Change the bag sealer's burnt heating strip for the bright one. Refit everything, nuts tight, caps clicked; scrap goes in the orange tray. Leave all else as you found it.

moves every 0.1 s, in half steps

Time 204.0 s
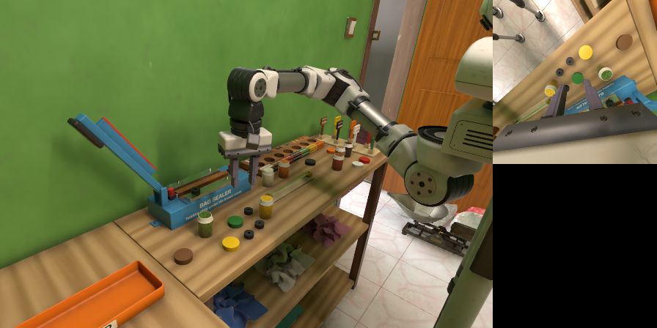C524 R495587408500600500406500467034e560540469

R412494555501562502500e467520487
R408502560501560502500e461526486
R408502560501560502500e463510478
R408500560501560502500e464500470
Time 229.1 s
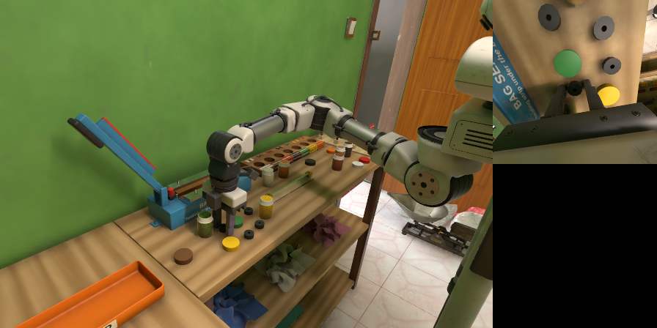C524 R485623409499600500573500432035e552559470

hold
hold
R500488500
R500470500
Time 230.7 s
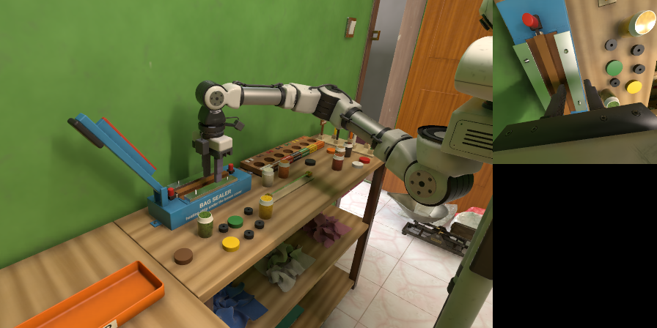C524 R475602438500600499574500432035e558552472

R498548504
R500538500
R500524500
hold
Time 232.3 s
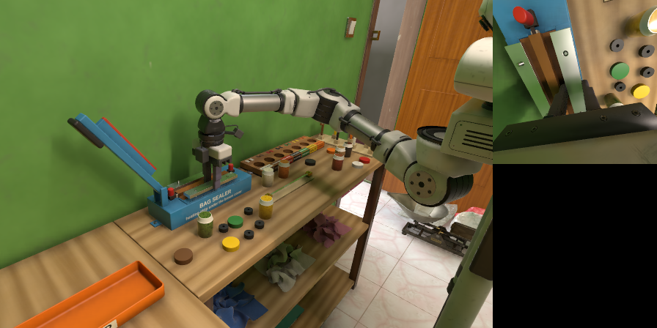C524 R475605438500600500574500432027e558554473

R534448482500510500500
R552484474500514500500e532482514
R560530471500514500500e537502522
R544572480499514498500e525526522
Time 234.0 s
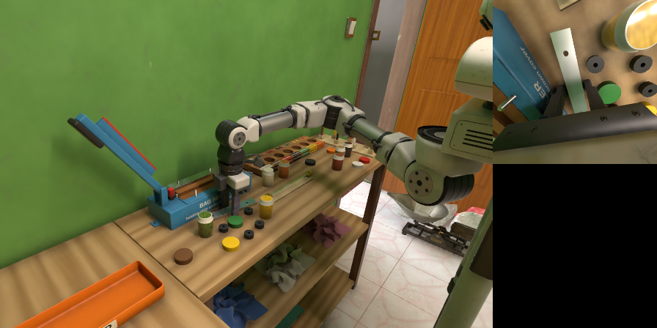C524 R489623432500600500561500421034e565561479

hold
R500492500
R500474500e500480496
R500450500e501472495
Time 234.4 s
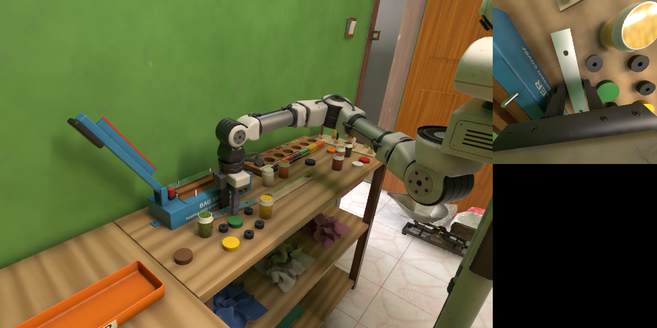C524 R489621432499600500561500421034e565559479

R500428500500498500500e506464494
R498412501500494500500e504458491
R498402501500494500500e502456487
R486406508500494500500e495460484
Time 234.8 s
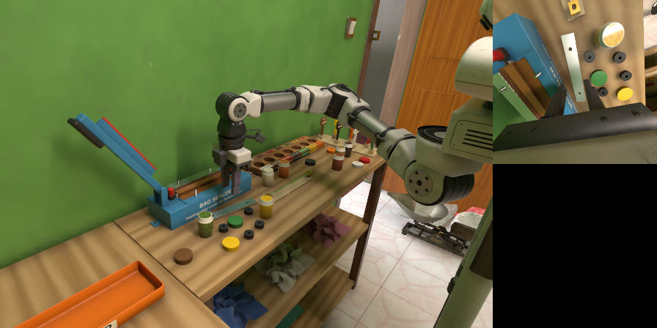C524 R488603432499600500563500422034e566551477

R467418522501492502500e483468480
R445442537504492502500e472480477
R428472550504492502500e462496476
R420494557504492502500e454508474
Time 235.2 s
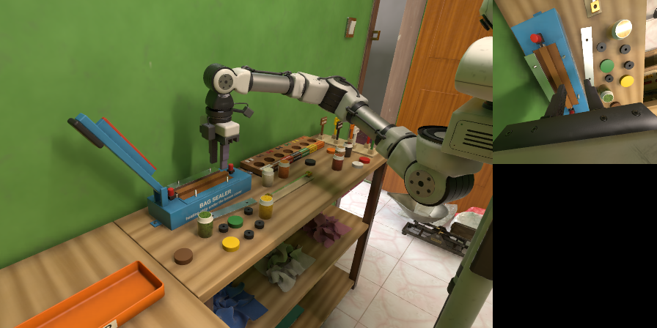C524 R477590439498600501568502427034e561546472

R417508559505494504500e451514473
R428530550505494504500e459522478
R448560538505492504500e472534491
R468572524504492502500e484538500
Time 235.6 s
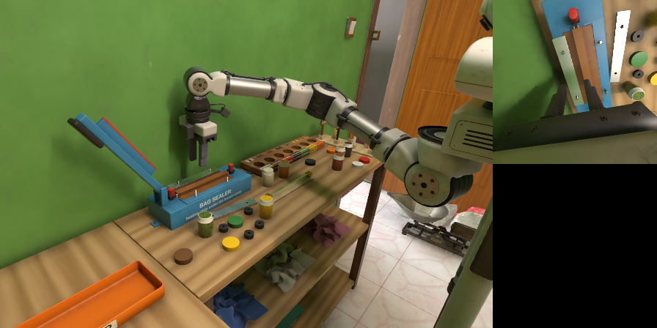C524 R463596450496600504572506430034e552551468

R486564511e494530506
R497548502501498502500
R500538500
R500526500
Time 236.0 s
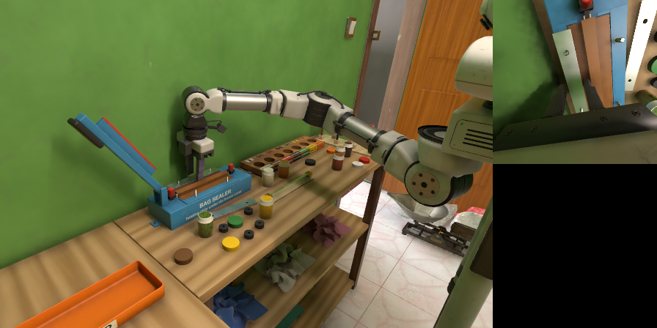C524 R461607451495600504573507432034e551557469

hold
hold
R500500500500500500483
hold
hold
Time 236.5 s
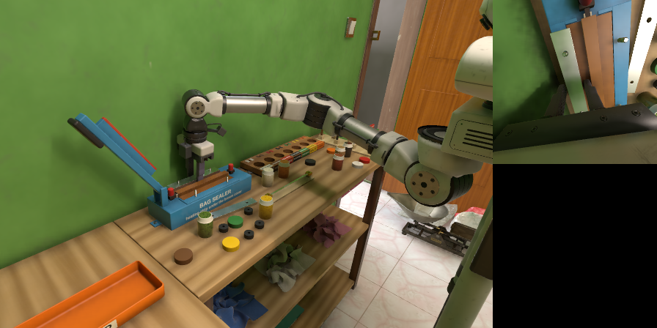C524 R461609451495600504573507432034e551558469

hold
hold
hold
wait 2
R500482500
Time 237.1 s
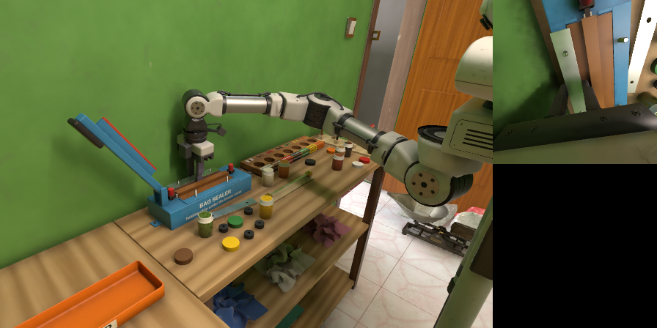C524 R461609451495600504573507432028e551557469

R500458500
R501434497500498500500e500466488
R502420499e498460485
R499406498500496500500e495456480
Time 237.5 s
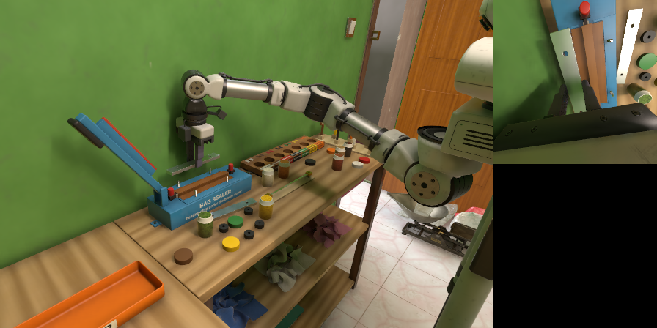C524 R461594451495600504574507433028e551551467

R498400489500496500500e493452474
R497404467500496500500e487454466
R494418443500496500500e479462461
R491446419500494500500e476474461
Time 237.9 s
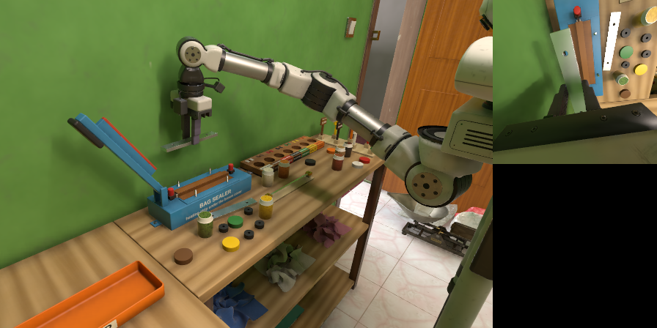C524 R460574442494600504576507436028e548542460

R491474403e472482461
R489490397500496500500e470490462
R488498395500496500500e469494460
R488502395500496500500e470498457
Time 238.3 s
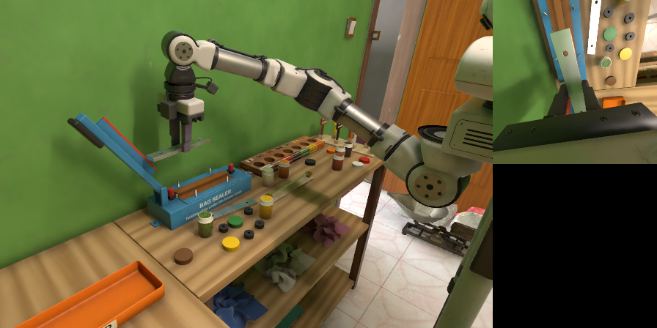C524 R457573420495600504578507438028e541539451

R489508397500496500500e469500456
R491526403498494501500e471510464
R492550414498494501500e472520473
R495576440500494500500e478534490
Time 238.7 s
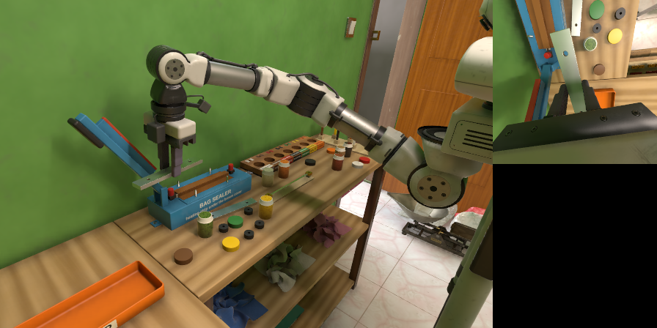C524 R456580400494600504581507441028e535541443

R494594466e484542505
R497602488498496501500e492546519
R501604497500496500500e497548523
R501604502500496500500e495548519
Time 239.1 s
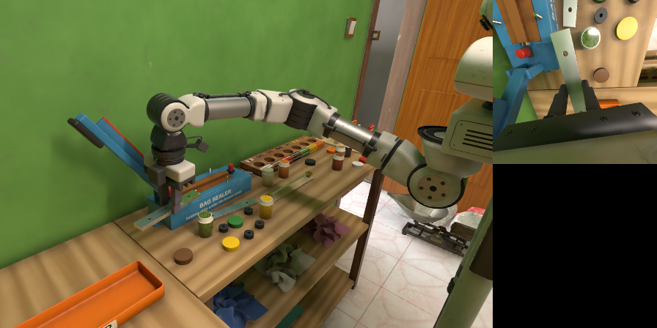C524 R455603397494600504582507444028e532551446

R500602500500494500500e495548515
R500588500e495544510
R500570500500498500500e497532507
R501548502500498500500
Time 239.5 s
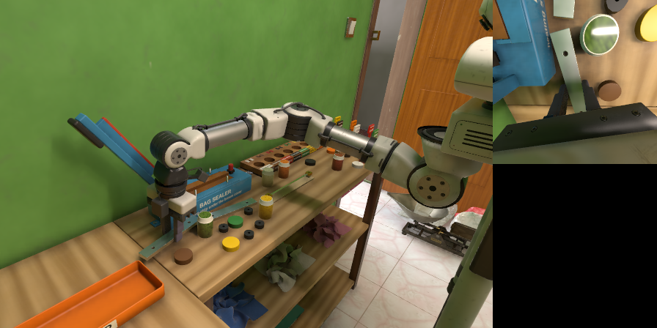C524 R455621397494600503584507446028e531560448

R500528500
R500512500
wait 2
R500502500500500500510
R500502500500500500507
hold
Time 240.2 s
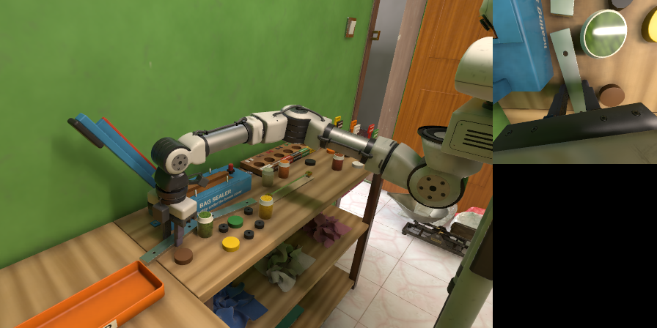C524 R455623397494600504584507446028e531562448

hold
hold
hold
R502492499
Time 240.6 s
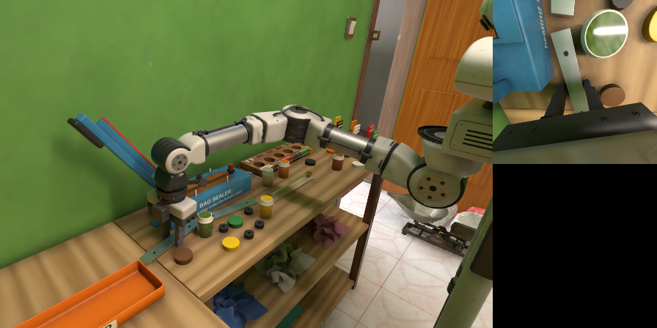C524 R455623397494600503584507446035e531562448

R502472499
R501444502500502500493
R502418508500506500500e508458498
R505410525499508498500e517454506
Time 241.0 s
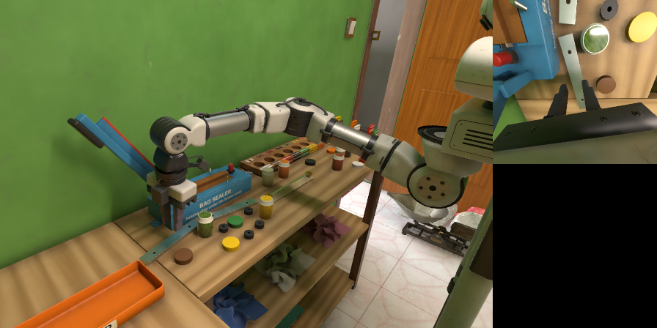C524 R456610398494600504583507444028e532557448

R514416550497508499500e528460523
R522440575496508498500e538472540
R528468593498508497500e544486550
R528488602500508496500e545498552
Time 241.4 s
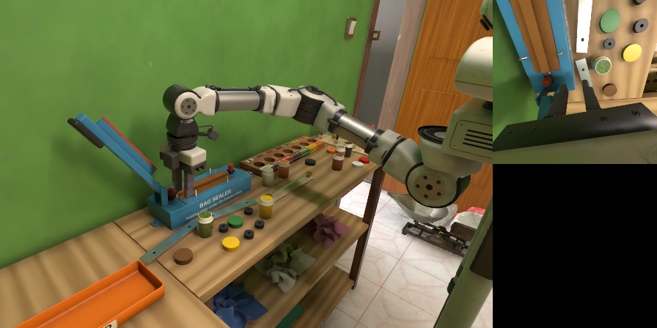C524 R461599416496600502579505439028e540550456

R529498604497508495500e551502554
R530504605497508495500e549506550
R530508605498508497500e548506546
R527522591498508497500
